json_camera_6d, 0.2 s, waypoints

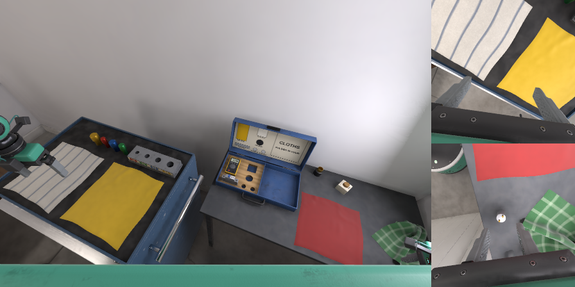R 642 419 612, 0 65 76, 36 -71 61, 47. L -543 93 585, 0 65 76, 100 0 0, 110. Base. Head 0 49. Camera 827, 0 -65 -76
{"right": {"position": [0.642, 0.419, 0.612], "rotation": [-0.931, -0.277, 0.237, 0.364, -0.706, 0.608], "gripper": 0.047}, "left": {"position": [-0.543, 0.093, 0.585], "rotation": [0.001, -0.757, 0.653, 1.000, 0.000, -0.001], "gripper": 0.110}, "base": [0.000, 0.000, 0.000], "head": [0.002, 0.860]}

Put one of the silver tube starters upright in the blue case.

{"right": {"position": [0.642, 0.422, 0.615], "rotation": [-0.931, -0.274, 0.240, 0.365, -0.705, 0.608], "gripper": 0.052}, "left": {"position": [-0.543, 0.093, 0.586], "rotation": [0.001, -0.758, 0.652, 1.000, 0.000, -0.001], "gripper": 0.110}, "base": [0.000, 0.000, 0.000], "head": [0.004, 0.859]}
